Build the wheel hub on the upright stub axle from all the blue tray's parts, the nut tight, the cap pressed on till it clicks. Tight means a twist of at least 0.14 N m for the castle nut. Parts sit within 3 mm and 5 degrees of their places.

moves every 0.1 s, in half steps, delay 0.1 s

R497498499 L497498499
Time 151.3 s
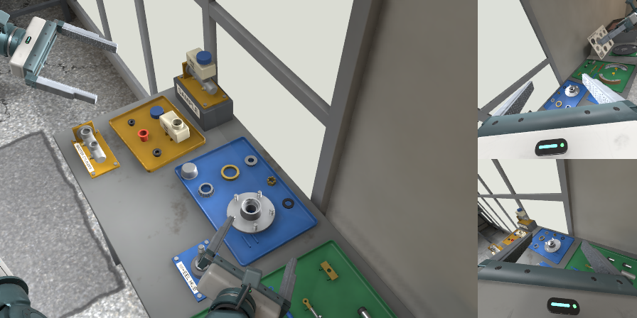C550 R510694362526543587583535457128e495742269 L430666448594533488480520404128e324700503

B500500494
B500500480
B500500462
B500500447
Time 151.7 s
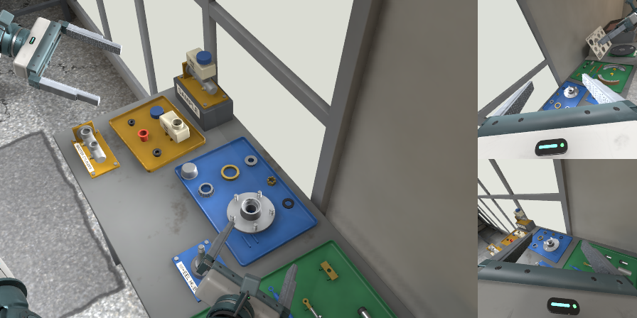C550 R510694357530543585582535454128e493742266 L434666446593533484477520405128e327700504

B500500439
B500500439
B500500447
B500500462
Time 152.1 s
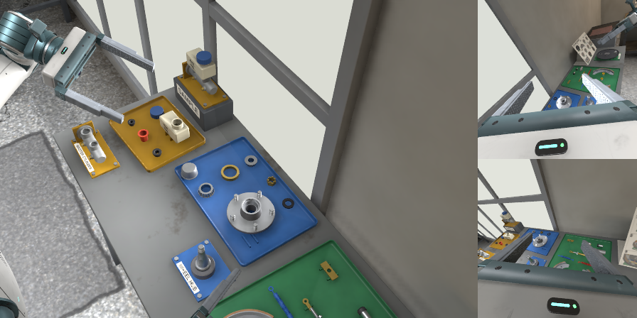C550 R511694330544543579573535441128e479742245 L451666431589533469461520410128e354700506

B500500481
hold
hold
hold
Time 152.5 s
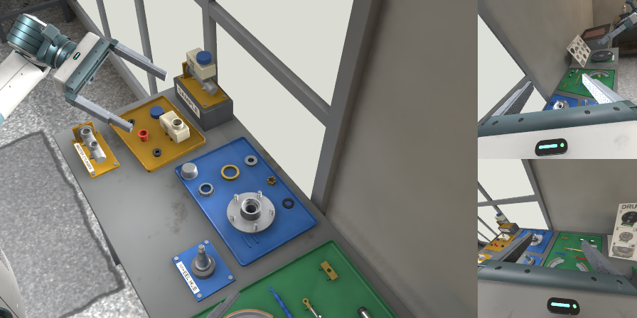C550 R510694322547543577570535438128e472742237 L455666426587533464457520412128e366700506

hold
hold
Le492496503
Le472480509
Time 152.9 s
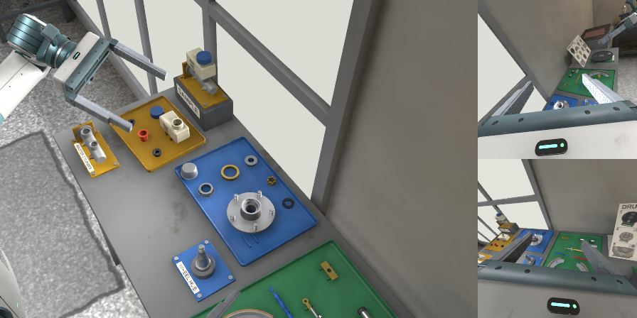C550 R510694322547543577570535438128e472742237 L455666426587533464457520412128e366700506

Le453458512
Le446448512
Le444446510
Le446446509
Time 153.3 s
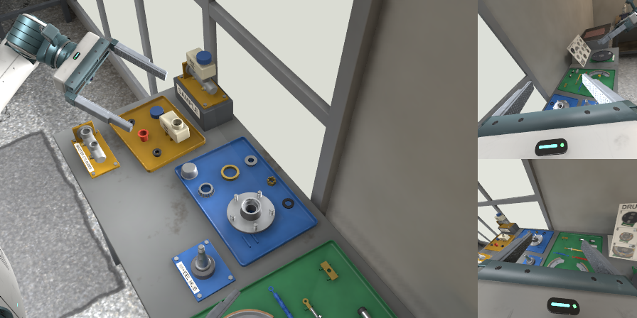C550 R510694323547543577570535438128e472742237 L455666426588533465457520412128e360694508

Re501502502 Le447446506
Le459458503
hold
hold
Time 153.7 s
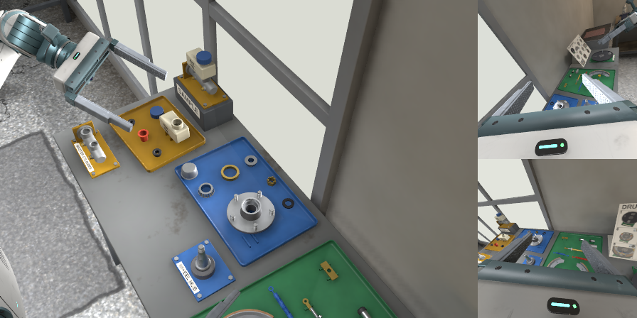C550 R510694323547543577570535438128e472742237 L455666426588533464457520412128e351686509

hold
hold
L503508505498494504460
L508520512498488508460
L517540522495478515460
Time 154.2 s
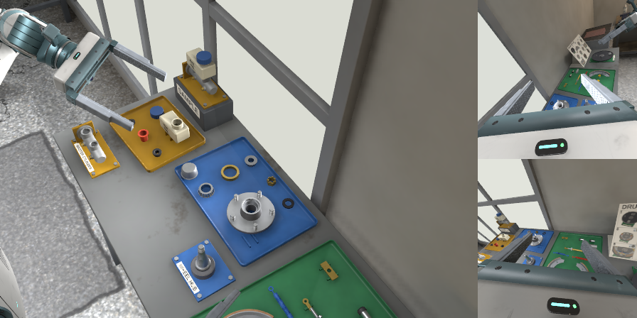C550 R510694323547543577570535438128e472742237 L455667427588533465458519411107e350685509

L525558531494470520476
L538580542492466524500e542504494
L546598551493464526500
L551608555493466526500
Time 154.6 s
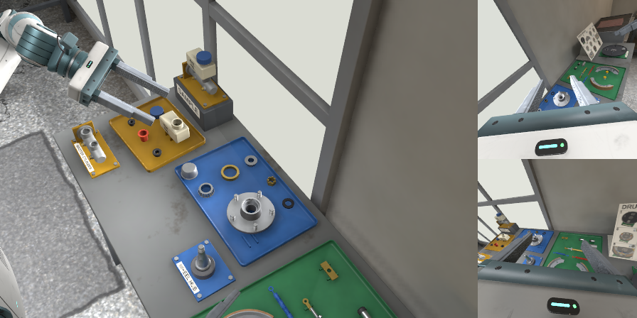C550 R510694322547543577570535438128e472742237 L460677432588543478471512405068e355685509

L552614557495466525500
L552616557494466523500
L552616557495466522500e545542492
L549616556494468520500
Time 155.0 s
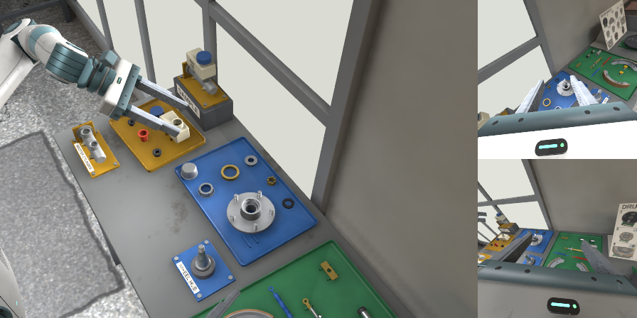C550 R510694323547543577570535438128e472742237 L469696442584555493488505401068e362690508

L549616556494470520500
L548614555494470520500
L548616555494472520500
L547616553496472519500e543548481
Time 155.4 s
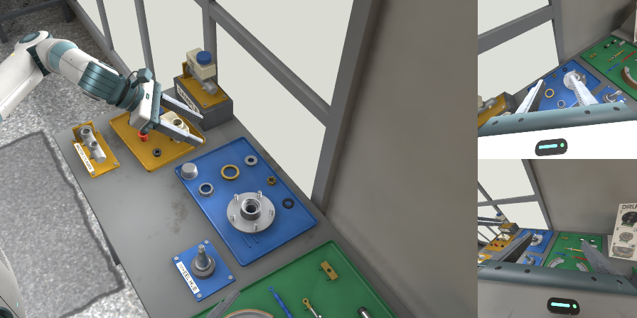C550 R510694322547543577570535438128e472742237 L478716451577564505505501400068e369698506

L546616551496474519500e540546481
L545618550495474518500e540542481
L544618548497476517500
L544618548495476515500
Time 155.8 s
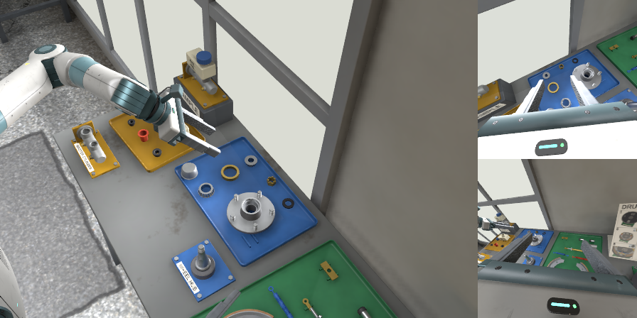C550 R510694322547543577570535438128e472742237 L487738461566574514522499402068e377707502

L541616545495478515500
L534608540497478514500
L526598533497480514500
L518578524498482511500
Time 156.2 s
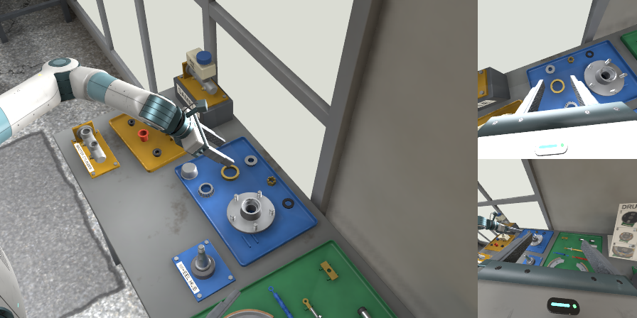C550 R510694322547543577570535438128e473742237 L493755467558579520533499406068e382714499

L510560515498486508500
L503538508499490506500
L499524503
hold
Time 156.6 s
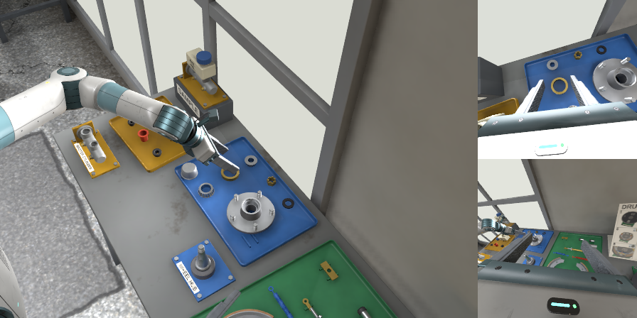C550 R510694322547543577570535438128e472742237 L496765470552582523540500408068e386719496

L498502501
L498498501500500500500
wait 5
L496496501
hold
hold
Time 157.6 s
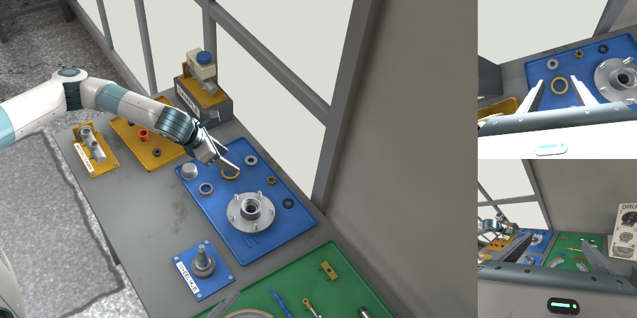C550 R510694322547543577570535438128e472742237 L496766470552582523541500409068e387719495

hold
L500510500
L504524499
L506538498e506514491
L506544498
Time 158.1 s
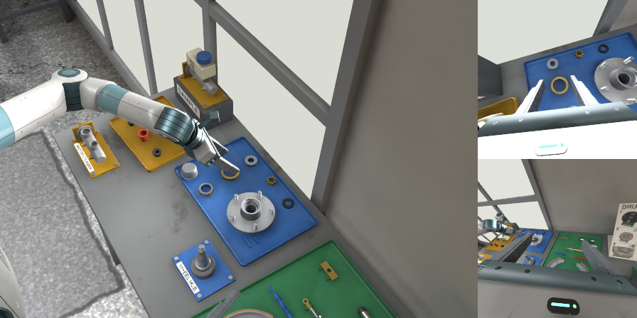C550 R510694322547543577570535438128e472742237 L496767470552582523541500409068e386720495

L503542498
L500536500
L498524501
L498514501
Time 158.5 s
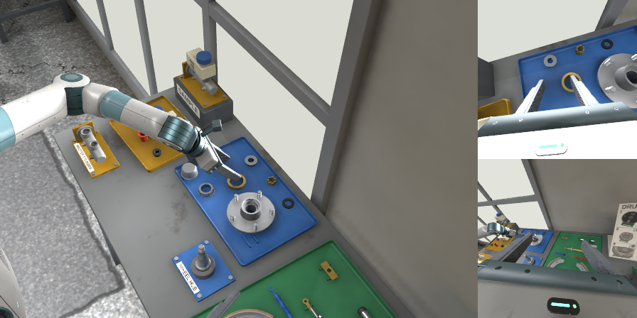C550 R510694322547543577570535438128e472742237 L497775470552582523541500409068e387723494

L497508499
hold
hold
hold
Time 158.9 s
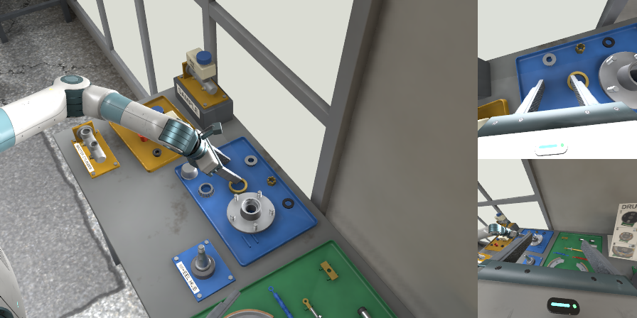C550 R510694322547543577570535438128e472742237 L497777469552582523541500409068e387724493

hold
L499494496500504500494
L506488487500508500500
L512478471500514500500
L518472455500518500500
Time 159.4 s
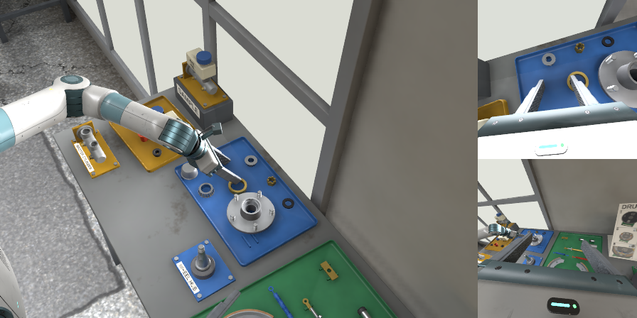C550 R510694322547543577570535438128e472742237 L497776469552582522539500408068e387724493

L522476442500520500500
L525486440500520500500
L520506454500520500500
L511520473499518498500
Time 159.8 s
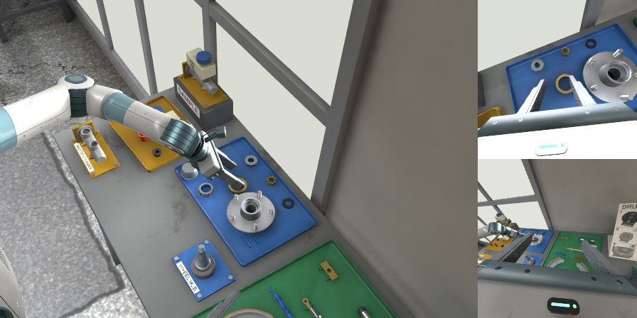C550 R510694322547543577570535438128e472742237 L501773461554582517529500404062e391723492

L504524488499514498500
L499518496499510498500
hold
hold
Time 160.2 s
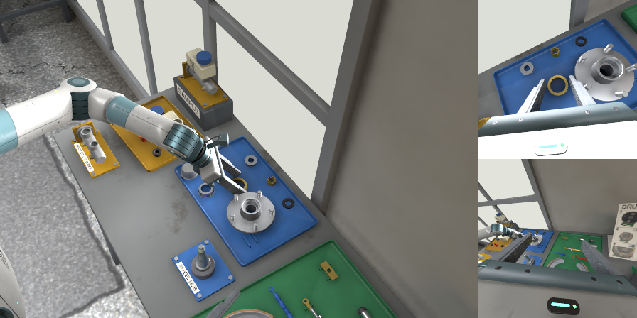C550 R510694322547543577570535438128e472742237 L503776457556582512521500402062e391724491

hold
hold
hold
L496498501500500500460
L496498501500500500460
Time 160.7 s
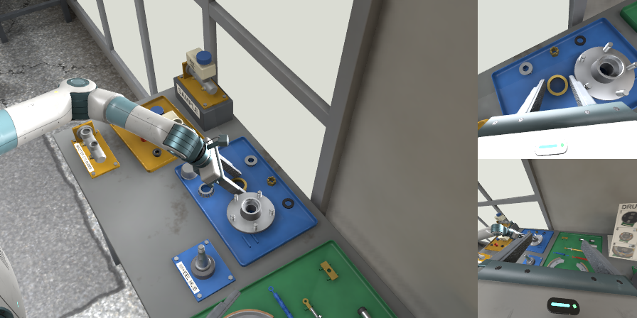C550 R510694322547543577570535438128e472742237 L503777457556582511520500402062e391724491

L497498499500500500460
L498498501500500500490
L498492501500500500490
L498482501500500500490
L498462501e506476506
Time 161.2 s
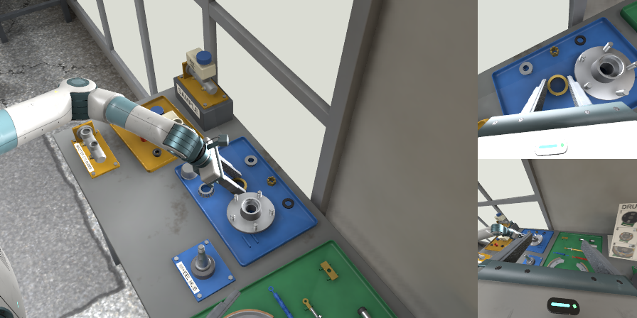C550 R510694322547543577570535438128e472742237 L503777457556582511520500402053e391724491

L497440499e510464508
L496414498500502500500
L494394492500506500500
L487388470500510500500
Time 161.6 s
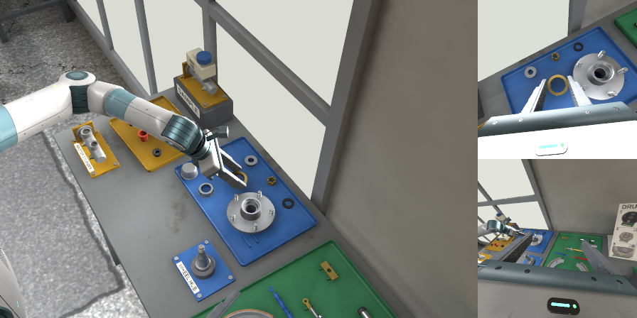C550 R510694322547543577570535438128e472742237 L503764457556582511519500402053e392717493

L477400436500512500500
L466422405500512500500
L460440385500512500500
L455454377500512500500e543482479
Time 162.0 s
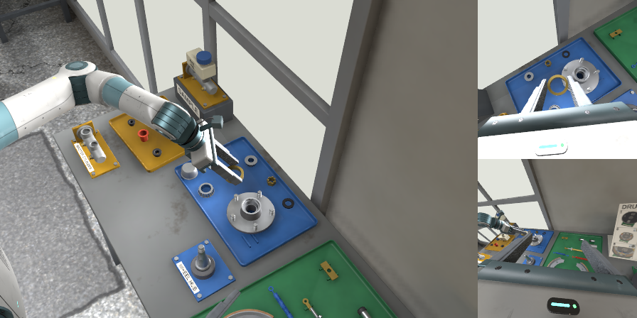C550 R510694322547543577570535438128e472742237 L499751446557582508513500401053e395712493

L452462373500512500500e549484473
L452470373498512501500e555486466
L454472372498512501500
L453480371498514501500
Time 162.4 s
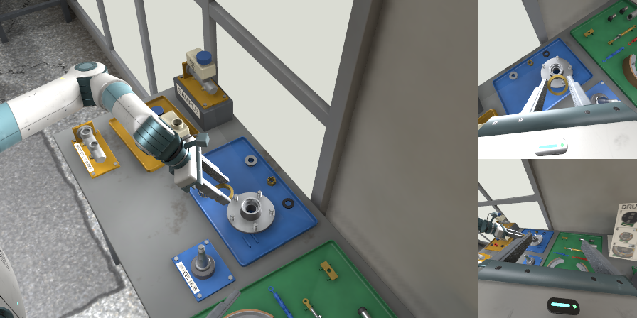C550 R510694322547543577570535438128e472742237 L492745425557582504506500400053e402709489

L454484368500514500500
L455488377500512500500
L460494388500512500500
L466500408500512500500
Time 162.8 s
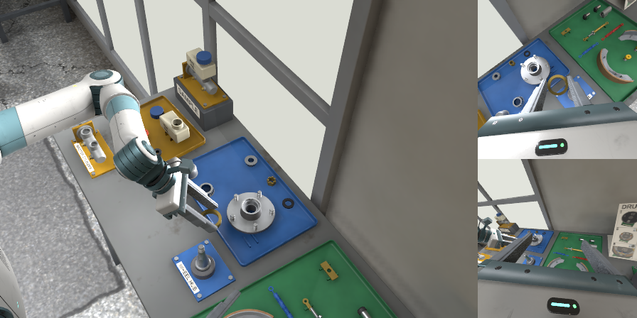C550 R510694322547543577570535438128e472742237 L485743404557582500499500400053e413709481

L473508429500510500500
L480510451498508501500
L487512473498506501500
L492508488
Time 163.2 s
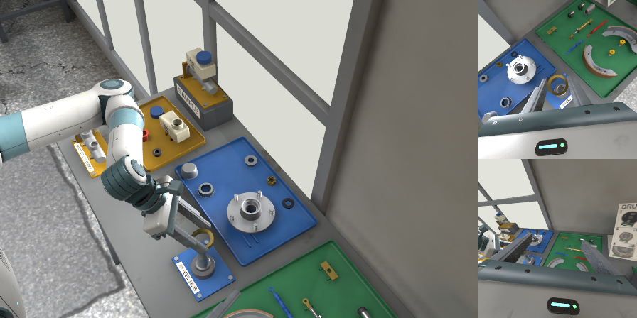C550 R510694322547543577570535438128e472742237 L481744392557582497493500400053e421710473

hold
L497500499
hold
hold
L497514502
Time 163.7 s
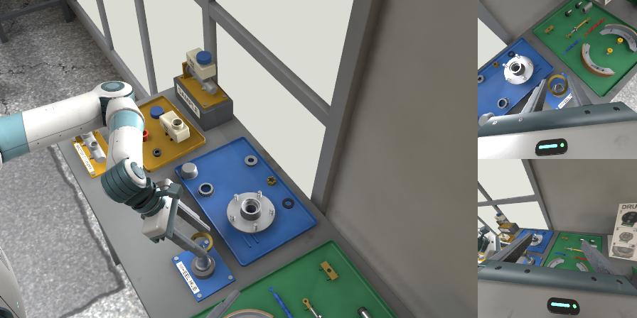C550 R510694322547543577570535438128e472742237 L481745391556583495492500400053e421711473

L495530503
L495554503e483536507
L495568503e481542503
L496578501e478550503
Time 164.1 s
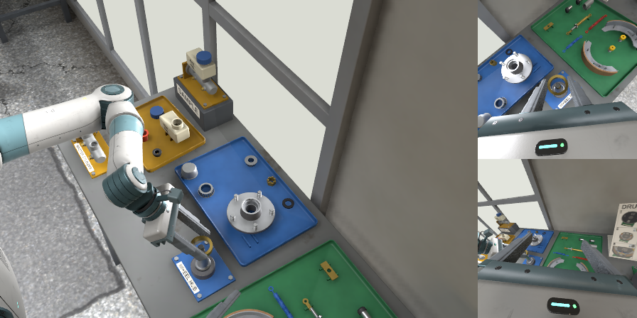C550 R510694322547543577570535438128e472742237 L481751391556583496492500400053e420714473

L496578501e478552500
L497566499e480546499
L496554501e483536499
L497538499e487526499
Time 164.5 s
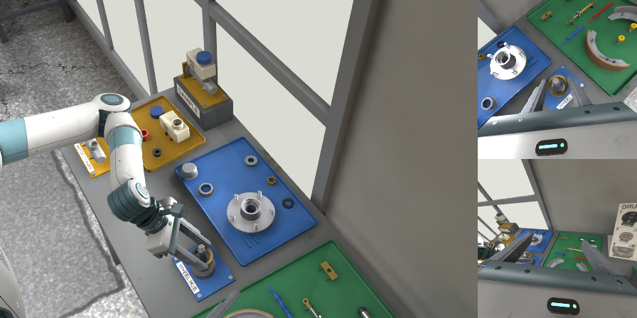C550 R510694322547543577570535438128e472742237 L481764391556583496492500400053e416722473

L496530501e490520499
L498520501e493514500
L498516501e496510501
L498510501
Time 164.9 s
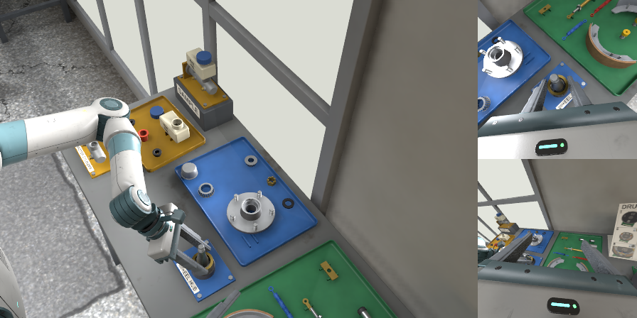C550 R510694322547543577570535438128e472742237 L480769391556583496492500400053e414726473

L497508499
hold
hold
hold
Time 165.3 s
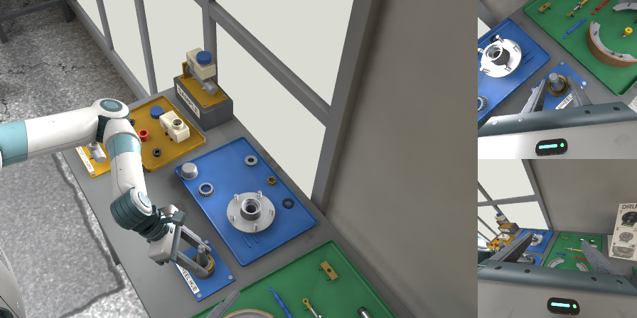C550 R510694322547543577570535438128e472742237 L480770391556583496492500400053e414727473

L498498501499500498511
hold
hold
L496500501500500500500
L496498501
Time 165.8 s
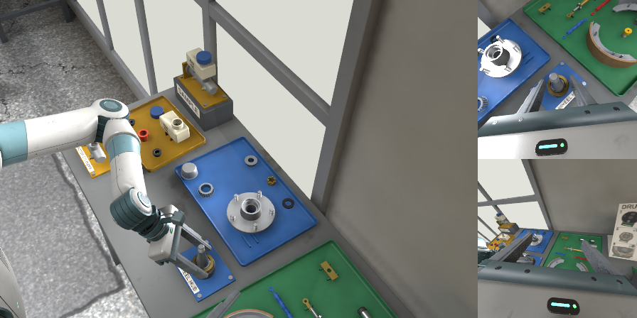C550 R510694322547543577570535438128e472742237 L481770391557582495492500400064e414727473

L496488501
L498474501
L498452501
L498432501
L497406502500494500500
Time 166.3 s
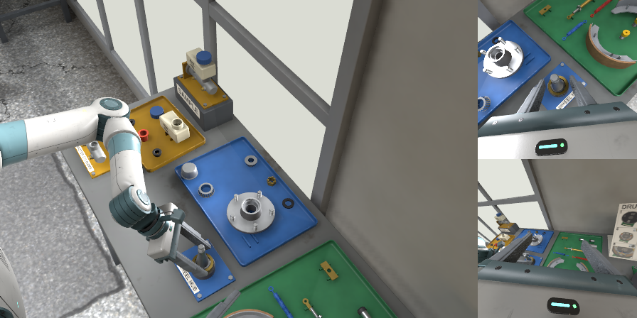C550 R510694322547543577570535438128e472742237 L480767391557582495492500400064e414726473

L496386505500488500500e539424491
L498374518500484500500
L498378537501484502500
L499406570501484502500
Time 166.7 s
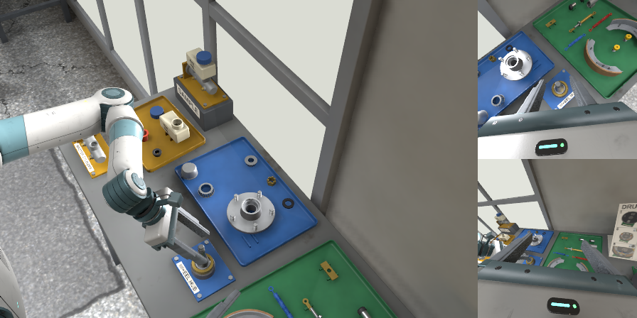C550 R510694322547543577570535438128e472742237 L480750392557582498497500400064e420715472

L497440600501482502500
L498484621500482500500
L497518629498482501500
L497544626498482501500
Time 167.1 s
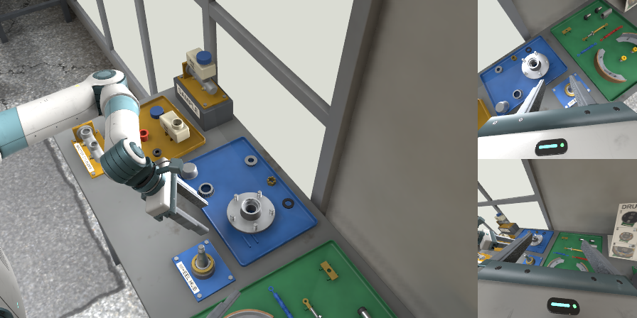C550 R510694322547543577570535438128e472742237 L480738406556583504507500400064e415706480

L498558621501482502500
L498568616501482502500
L498574614501482502500e419532541
L496578610500482500500
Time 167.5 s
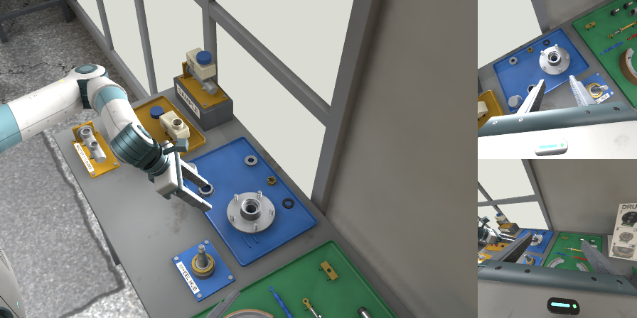C550 R510694322547543577570535438128e472742237 L481748429554584510518500402064e397713491

L497580608500482500500
L496578596500484500500
L496570582500484500500
L496556563500484500500
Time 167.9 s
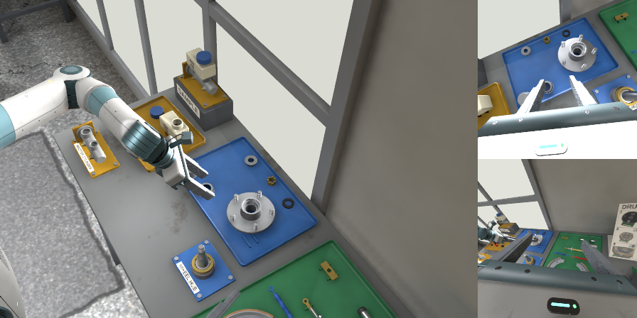C550 R510694322547543577570535438128e472742237 L480760444552584514527500404064e387718495

L496544545502486499500
L497530528502490499500
L498518516
L497508507500496500500
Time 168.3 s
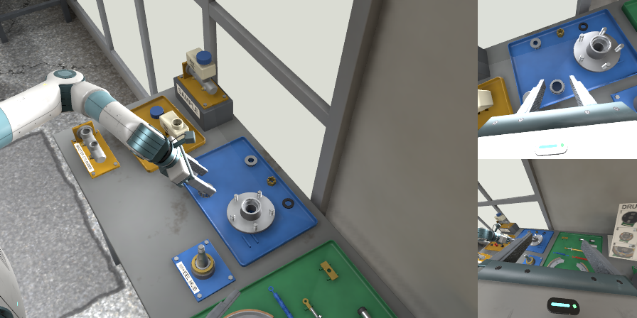C550 R510694322547543577570535438128e472742237 L480769453551584519535500406064e382722496

hold
hold
hold
L498512501500500500497
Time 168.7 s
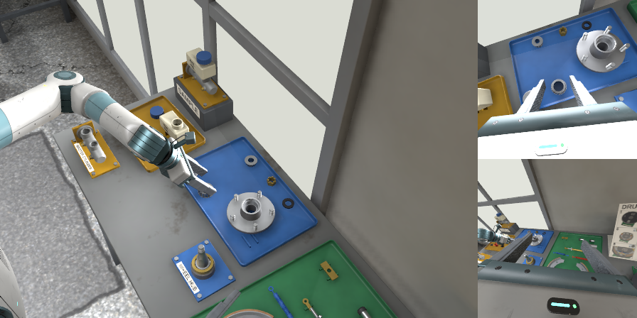C550 R510694322547543577570535438128e472742237 L480770454551584520536500407064e382722496

L498524501
L497534499
L497532499
L499526498e499508498
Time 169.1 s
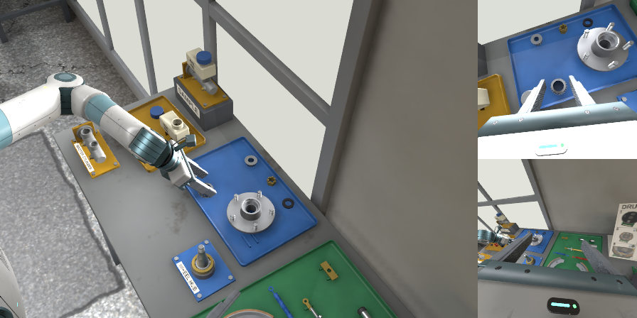C550 R510694322547543577570535438128e472742237 L480773454551584520536500407061e381724495

L497518499
hold
L498502501
hold
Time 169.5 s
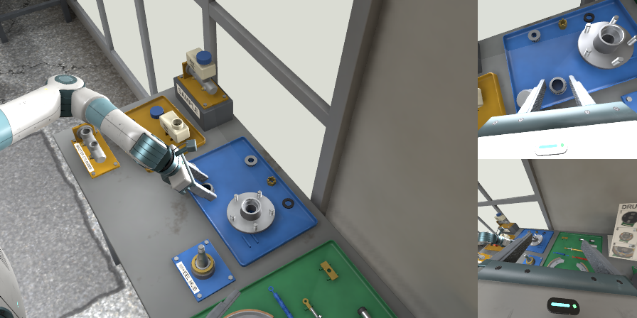C550 R510694322547543577570535438128e472742237 L480777454551584520536500407061e381725495

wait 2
L497498499500500500460
L497498499500500500460
L497498499500500500460
L496502501500500500490
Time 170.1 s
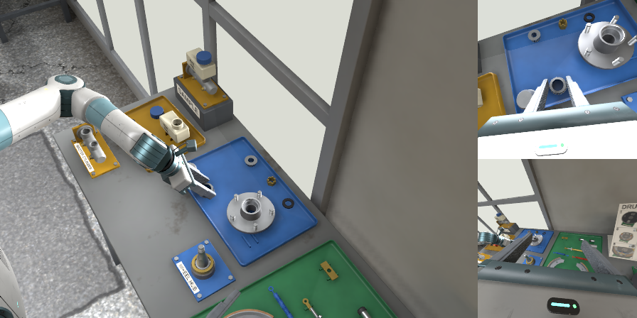C550 R510694322547543577570535438128e472742237 L480777454551584520536500407045e381725495

L496498501500500500490
L496488501500500500490
L497472492500504500500
L498454479500510500500
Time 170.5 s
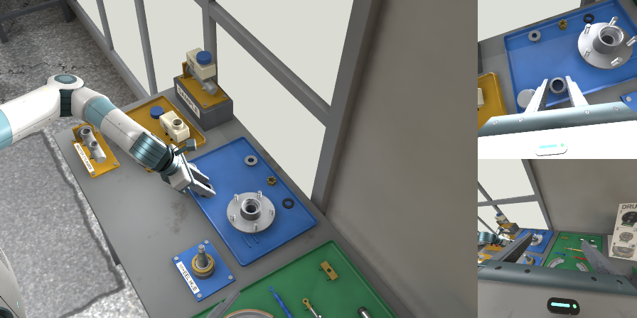C550 R510694322547543577570535438128e472742237 L480776454551584520536500407043e381725495

L500438457500516500500
L500426431500518500500
L499424407500520500500
L497424394500520500500
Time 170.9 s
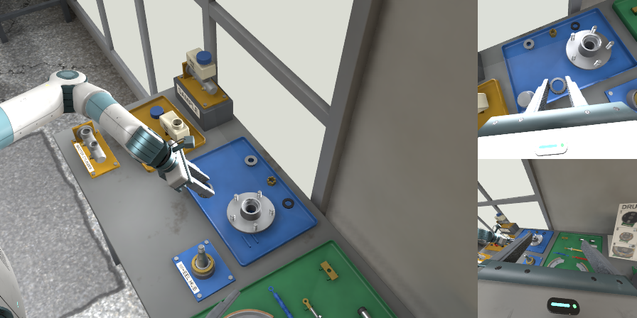C550 R510694322547543577570535438128e472742237 L480766446552584515528500404042e384721495

L498428388500520500500e577468468
L499430386500520500500
L498436384500520500500
L497440382500520500500
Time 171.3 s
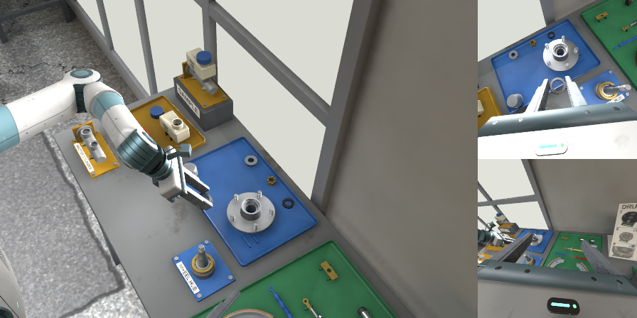C550 R510694322547543577570535438128e472742237 L481755427554584510517500401042e396716491

L498442381500520500500
L497448380500520500500
L497456382500520500500e581474437
L495472391498520501500e569482440
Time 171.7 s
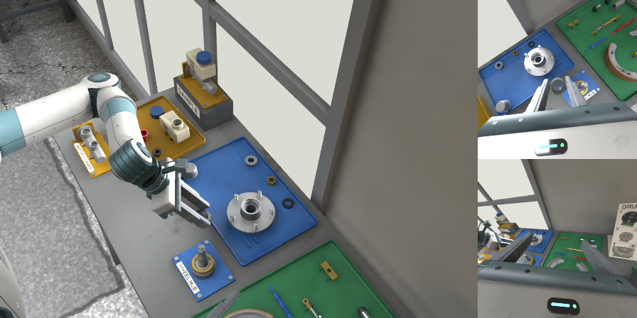C550 R510694322547543577570535438128e472742237 L481746408554584503506501400042e411712482

L497488411500518500500e550492455
L496506433498516501500
L497514459499512498500
L496516479499508498500
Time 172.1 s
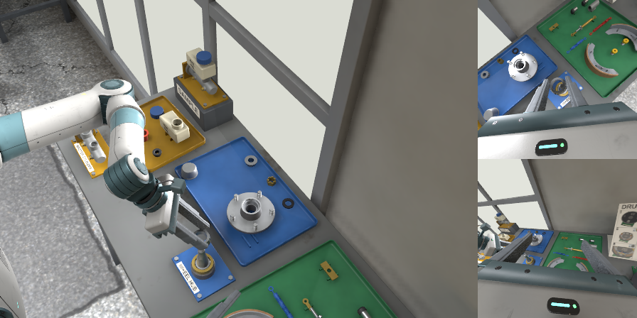C550 R510694322547543577570535438128e472742237 L481744393554584498495500400042e421710473

L497512492499506498500
hold
hold
hold
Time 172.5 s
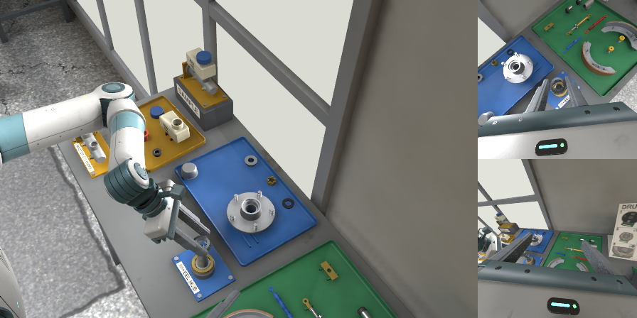C550 R510694322547543577570535438128e472742237 L481746391554584496492500400042e421712472

hold
L497510502
L497526502
L497544502
L498556501
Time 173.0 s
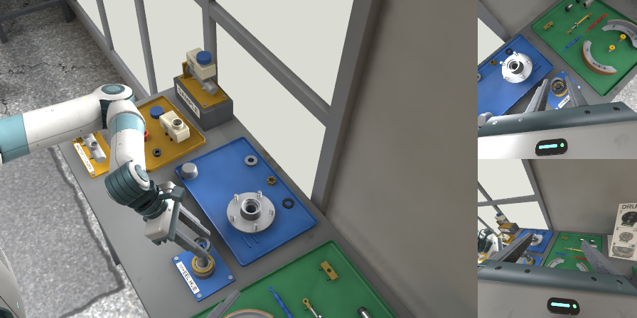C550 R510694322547543577570535438128e472742237 L481749391554584496492500400042e420713472

L498560501
L497558499
L496550501
L496542501
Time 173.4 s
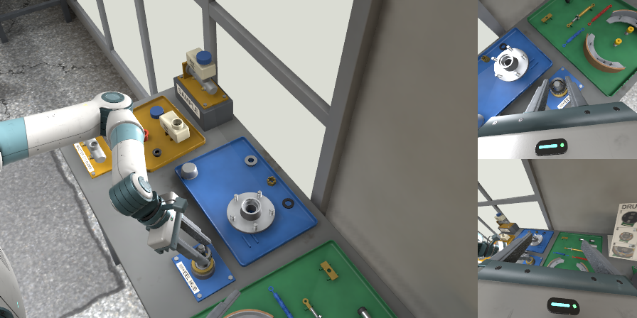C550 R510694322547543577570535438128e472742237 L481759391554584496492500400042e418720472

L497532502
L498524501
L498520501
L497516499
